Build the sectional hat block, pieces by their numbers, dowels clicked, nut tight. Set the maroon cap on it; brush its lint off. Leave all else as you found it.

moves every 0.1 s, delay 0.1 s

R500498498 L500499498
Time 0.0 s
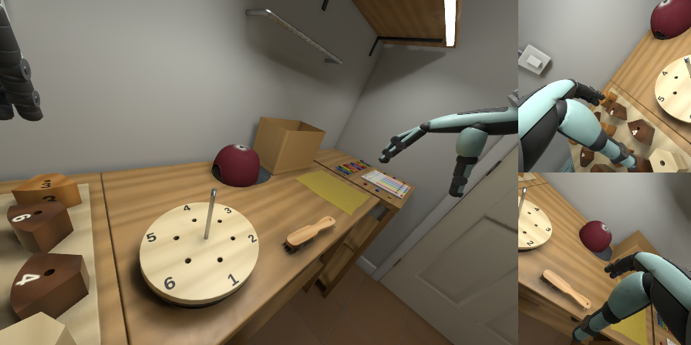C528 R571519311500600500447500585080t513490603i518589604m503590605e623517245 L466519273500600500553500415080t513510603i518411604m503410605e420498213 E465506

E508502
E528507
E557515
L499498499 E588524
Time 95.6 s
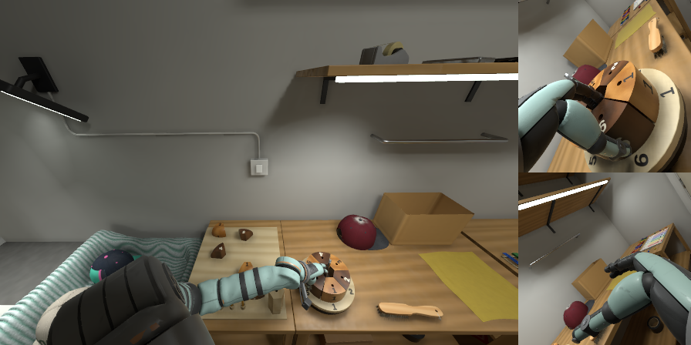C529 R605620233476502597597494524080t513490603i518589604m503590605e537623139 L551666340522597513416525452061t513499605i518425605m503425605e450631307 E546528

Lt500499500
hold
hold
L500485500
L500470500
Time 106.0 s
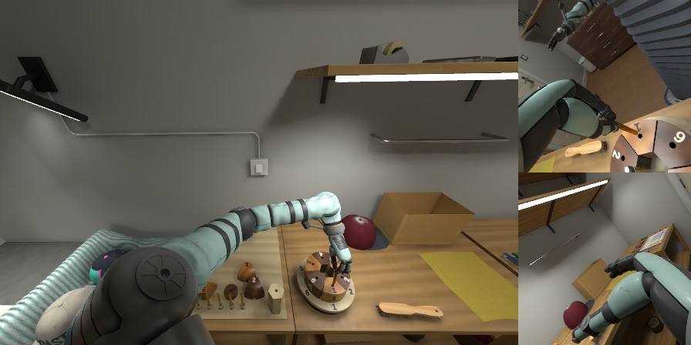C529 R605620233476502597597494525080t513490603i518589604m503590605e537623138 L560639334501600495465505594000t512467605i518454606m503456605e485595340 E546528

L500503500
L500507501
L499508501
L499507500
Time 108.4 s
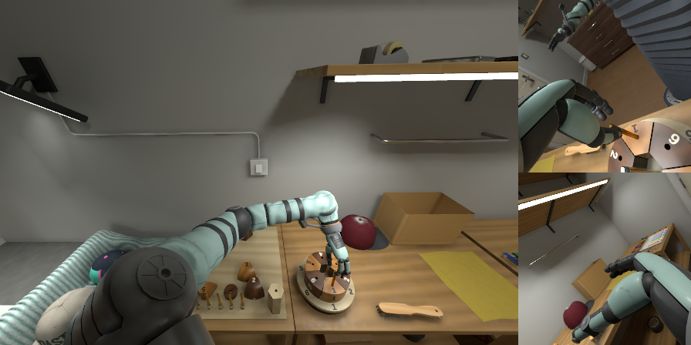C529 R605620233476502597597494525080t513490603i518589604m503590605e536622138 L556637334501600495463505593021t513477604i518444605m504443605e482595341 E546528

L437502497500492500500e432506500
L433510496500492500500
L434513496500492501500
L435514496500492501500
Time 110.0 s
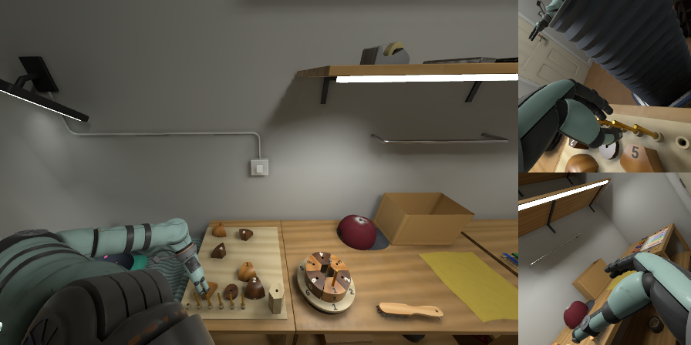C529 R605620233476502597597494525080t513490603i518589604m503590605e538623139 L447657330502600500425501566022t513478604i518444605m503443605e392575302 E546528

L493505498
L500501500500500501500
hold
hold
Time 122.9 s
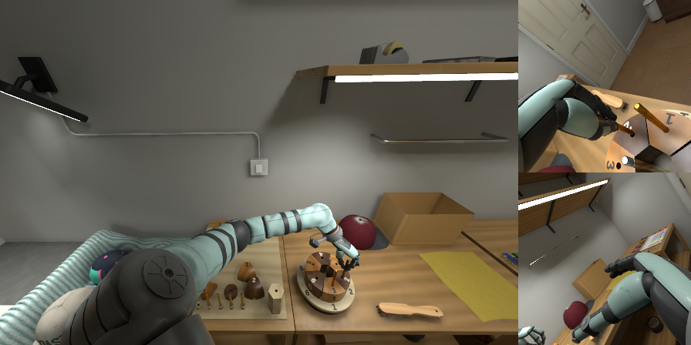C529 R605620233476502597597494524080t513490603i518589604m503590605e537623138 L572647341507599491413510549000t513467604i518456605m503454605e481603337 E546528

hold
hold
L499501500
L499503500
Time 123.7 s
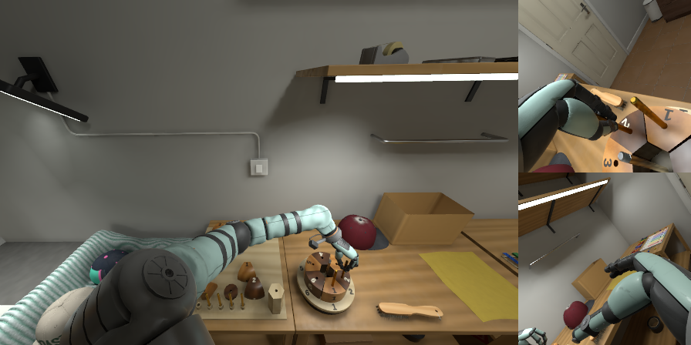C529 R605620233476502597597494524080t513490603i518589604m503590605e537623138 L572649341507599492413510549000t513467604i518456605m503454605e482604336 E546528

hold
hold
L499501499
hold
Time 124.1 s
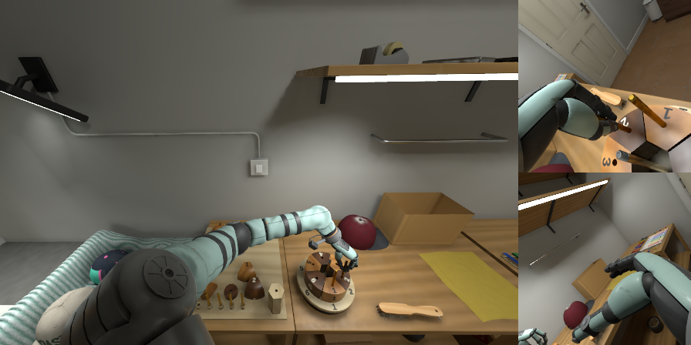C529 R605620233476502597597494524080t513490603i518589604m503590605e537623138 L572650341507599492413510548000t513467604i518456605m503454605e482604336 E546528

Lt499498499
Lt500499500m500501500
L499499499t500501500i500499500m500499500
Lt500502500i500498500m500498500
Lt500502500i500497500m500498500
Lt500503500i500497500m500497500
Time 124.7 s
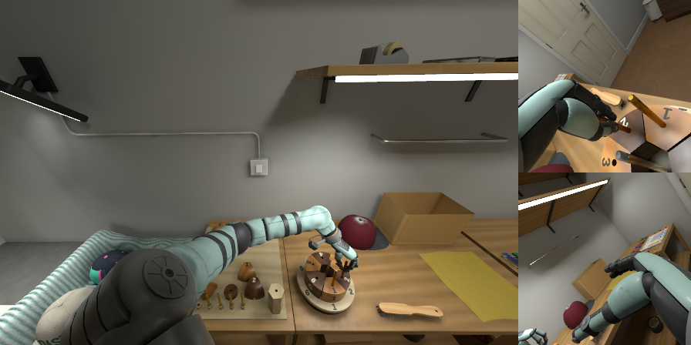C529 R605620233476502597597494524080t513490603i518589604m503590605e537623138 L572650341507599492413510549001t513468604i518456605m503453605e482604336 E546528

Lt500506500i500492500m500494500
Lt500507500i500488500m500491500
Lt500506500i500491500m500494500
Li500495500
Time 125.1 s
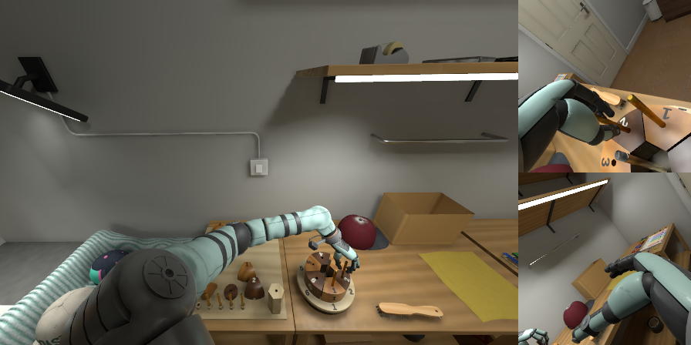C529 R605620233476502597597494525080t513490603i518589604m503590605e537623138 L572650341507599491413510549015t512474604i518447605m503446605e482604336 E546528

L500496500m501500500
L499486500
L498474499t500502500i500499500m500499500
L493465499
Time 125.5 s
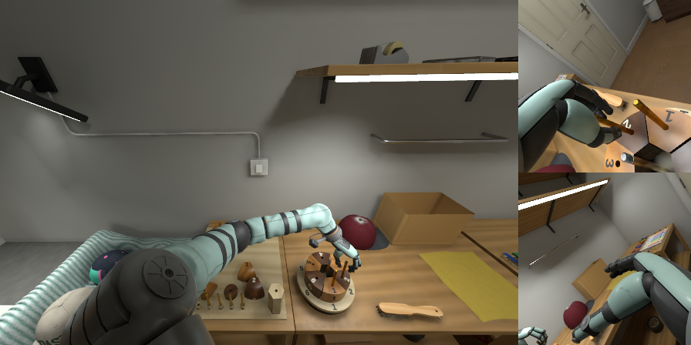C529 R605620233476502597597494525080t513490603i518589604m503590605e537623138 L572646341507599492413510549019t512476604i518444605m504444605e481603337 E546528

L483462498500501500500
L463475496500502501500
L444492494501503501500e447500504
L436503493501503501500
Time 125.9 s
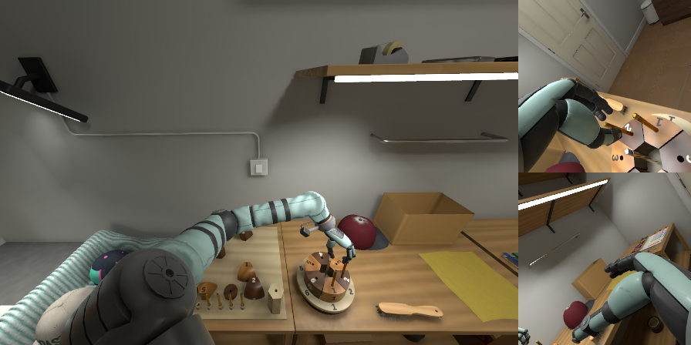C529 R605620233476502597597494525080t513490603i518589604m503590605e536623138 L560634340506600493414509550022t512478604i518443605m503443605e471598342 E546528

L435509493500503501500
L437512493500504501500
L438513493501504502500
L438514492501503502500
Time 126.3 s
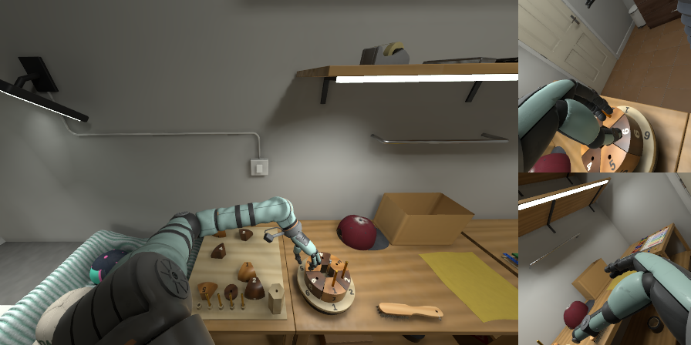C529 R605620233476502597597494525080t513490603i518589604m503590605e537623138 L533639337505600494416507554022t512478604i518443605m503443605e445598339 E546528

L437514492501503501500
L437513493501503501500e449485476
L437513493501503502500
L437514493501504502500
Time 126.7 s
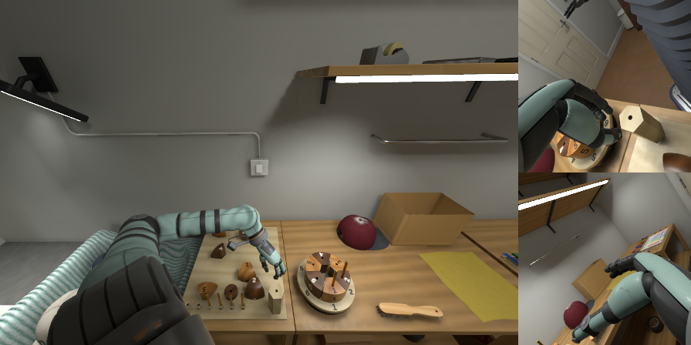C529 R605620233475502597597494525080t513490603i518589604m503590605e537623138 L505645334504600496419505558022t512478604i518443605m503443605e421592331 E546528

L438514493501504502500
L438513493501503502500
L438513493501503502500e468484466
L438514494501503501500
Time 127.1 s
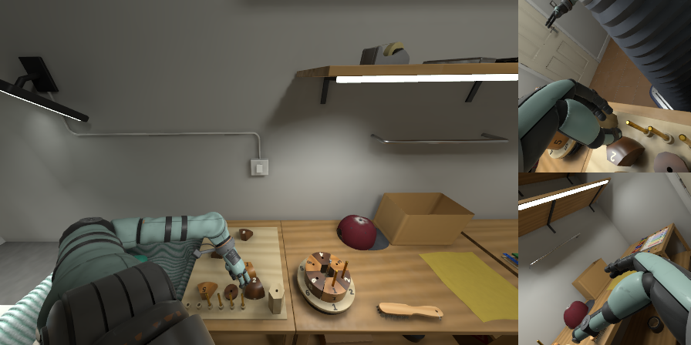C529 R605620233476502597597494525080t513490603i518589604m503590605e537623138 L478651331502600498422503562022t512478604i518443605m503443605e404583318 E546528

L442514494501503501500
L456514495501502502500
L471514497501501502500
L486509499
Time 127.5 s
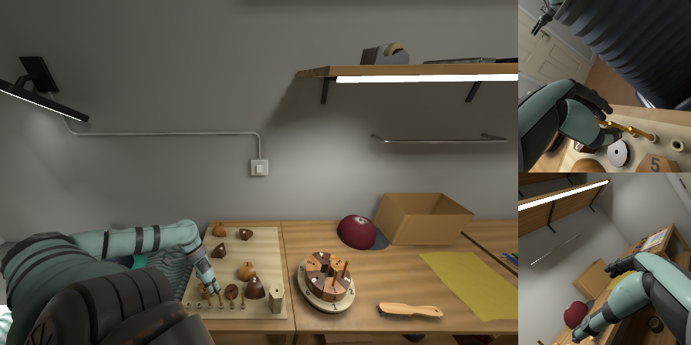C529 R605620233476502597597494525080t513490603i518589604m503590605e538623139 L456657329501600499424501565022t512478604i518443605m503443605e394579305 E546528

hold
hold
hold
hold
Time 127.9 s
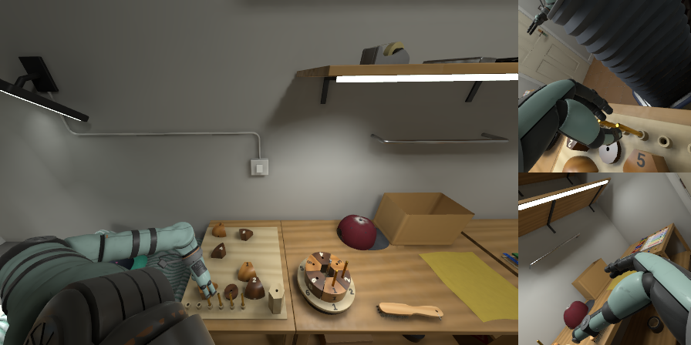C529 R605620233476502597597494525080t513490603i518589604m503590605e537623138 L453659329500600500424500565022t512478604i518443605m503443605e393580302 E546528

hold
L501499501
L502499501
hold
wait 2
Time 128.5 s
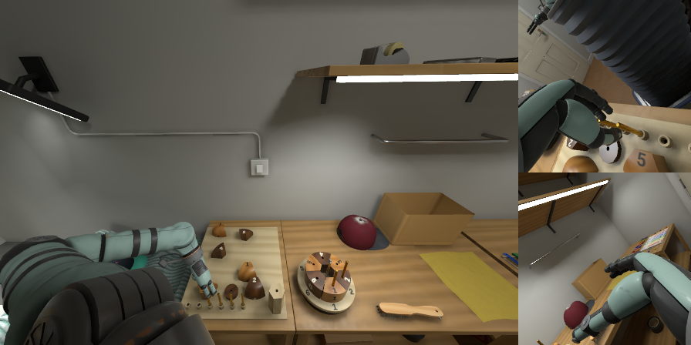C529 R605620233476502597597494524080t513490603i518589604m503590605e538623138 L454659329500600500424500565022t512478604i518443605m503443605e393580303 E546528

L502508500
L502516500500501500500
L502516500
L501512500
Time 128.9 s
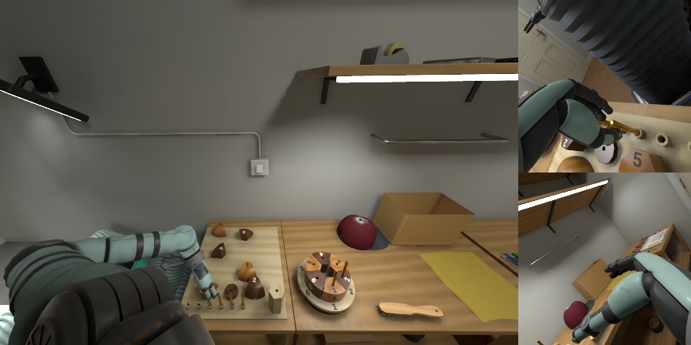C529 R605620233476502597597494524080t513490603i518589604m503590605e538623139 L454664329500600499424501566022t512478604i518443605m503443605e394583303 E546528

L501506500
L501501499
hold
Lt500497500i500502500m500502500
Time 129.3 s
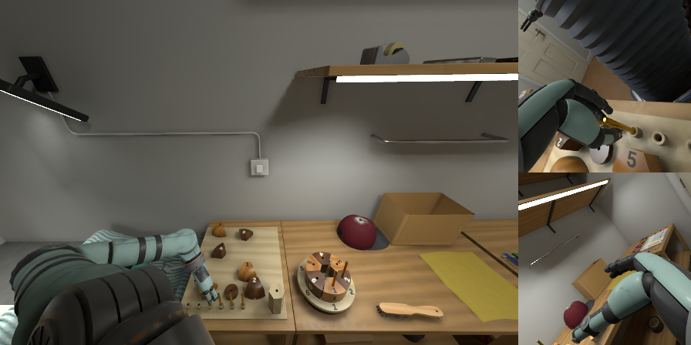C529 R605620233476502597597494525080t513490603i518589604m503590605e538623138 L454667329500600500424501566022t512478604i518443605m503443605e395586303 E546528

Lt500495500i500505500m500504500
hold
Lt500496500i500505500m500504500
Lt500496500i500505500m500504500
Lt500496500i500505500m500504500
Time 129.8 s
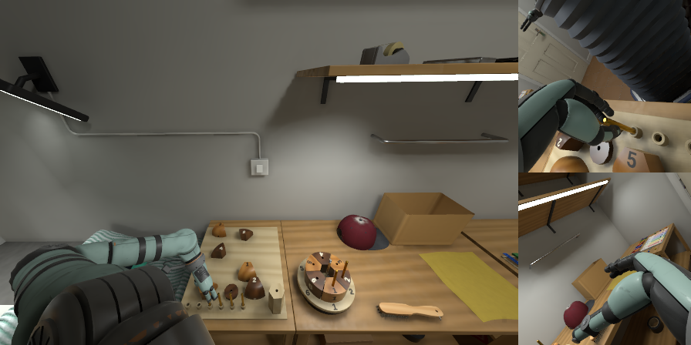C529 R605620233476502597597494524080t513490603i518589604m503590605e538623138 L454667329500600500424500566013t512473604i518448605m503447605e395586303 E546528

Lt500496500i500505500m500504500
Lt500496500i500505500m500505500
Lt500496500i500505500m500505500
Lt500501500i500501500m500505500
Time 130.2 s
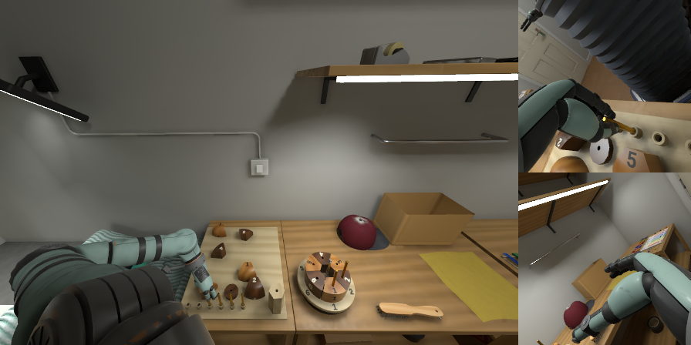C529 R605620233476502597597494524080t513490603i518589604m503590605e538623138 L454667329500600500424500566004t513470604i518453606m503452605e395586303 E546528

Lt500499500i500502499
Lt501495498i500505498m501500499
hold
Lt501494498
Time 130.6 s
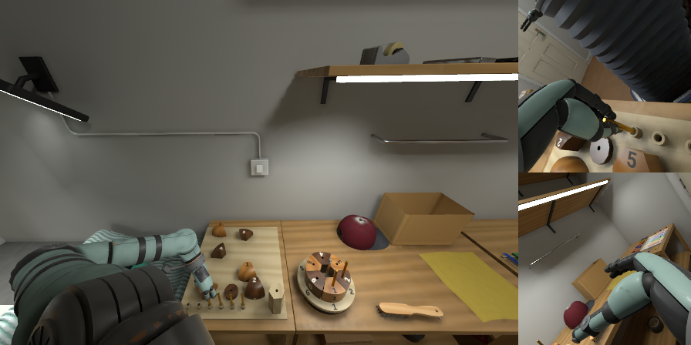C529 R605620233476502597597494524080t513490603i518589604m503590605e538623138 L454667329500600500424500566001t512470605i518454606m503456605e395586303 E546528

Lt501495499
Li499504499m500501500
hold
L501496500
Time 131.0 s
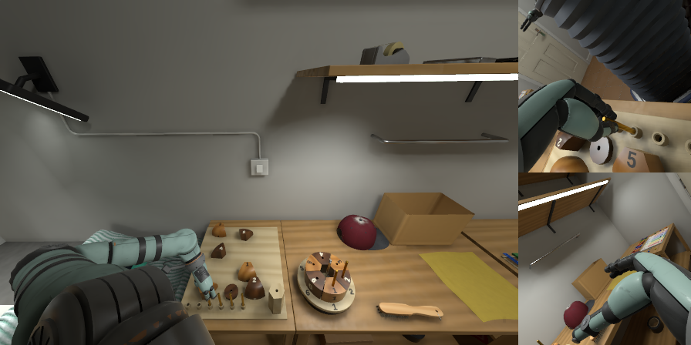C529 R605620233476502597597494524080t513490603i518589604m503590605e538623138 L454667329500600500424500566001t512468604i518455606m504455604e395586303 E546528

L501486500
L501474500
L502463500
L505457501500499500500
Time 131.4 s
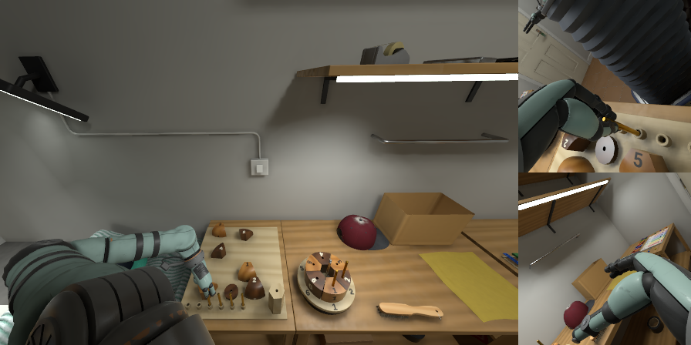C529 R605620233476502597597494524080t513490603i518589604m503590605e538623138 L454661329500600500425500566001t512468605i518454606m504455605e394582303 E546528

L517453503500497500500
L532452506500496500500
L547464510500494499500
L558478512499493499500
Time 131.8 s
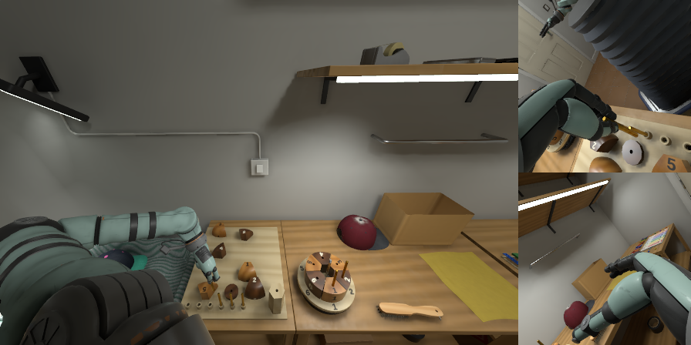C529 R605620233476502597597494524080t513490603i518589604m503590605e538623139 L462641331500600501422500563001t512468605i518454606m504455605e394569307 E546528

L563484513499492499500
L564486514500491499500
L563487514500491498500
L563487513500491498500
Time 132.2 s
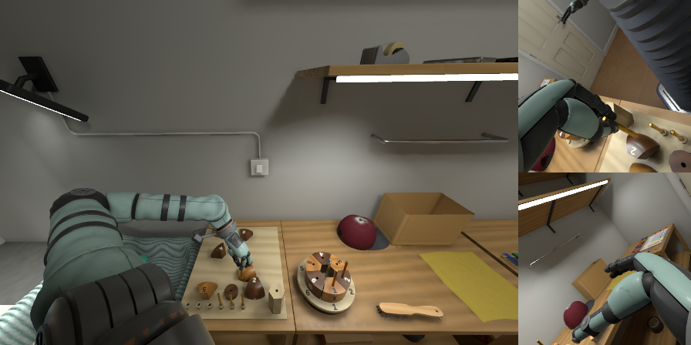C529 R605620233476502597597494524080t513490603i518589604m503590605e537623138 L487634335500600500415500553001t512468605i518454606m504455605e406565325 E546528

L563487513500492498500
L564487513500492498500
L564487513501491499500
L564486512501491499500
